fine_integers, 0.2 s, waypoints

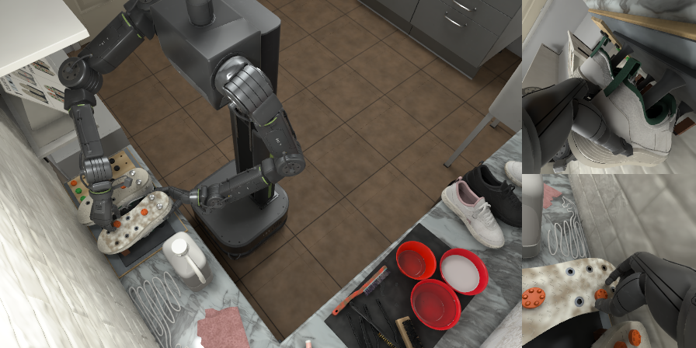R 524 86 188, -9 -2 -100, 76 64 -8, 15, tips 13 20 104, 13 59 105, 5 37 62, -8 34 55, -18 33 50. L 394 96 126, 100 0 6, 0 100 1, 68, tips 13 6 104, 18 -71 106, 4 -76 106, -11 -78 102, -23 -79 90. Base. Camera 463 710 1271, -32 -37 -87, -76 65 0
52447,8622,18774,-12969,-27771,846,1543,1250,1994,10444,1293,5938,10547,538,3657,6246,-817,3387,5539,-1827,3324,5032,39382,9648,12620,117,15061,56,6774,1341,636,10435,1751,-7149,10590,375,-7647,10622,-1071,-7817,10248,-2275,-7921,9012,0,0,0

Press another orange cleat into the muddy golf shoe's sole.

52456,8632,18769,-12969,-27770,848,1837,1257,1778,10438,1293,6038,10547,533,3652,6277,-824,3418,5601,-1814,3325,5042,39441,9668,12603,107,15068,75,5321,1041,-2464,10635,1674,-5316,10380,465,-6165,10465,-1004,-7258,10305,-2290,-7835,9007,-1,-7,-3
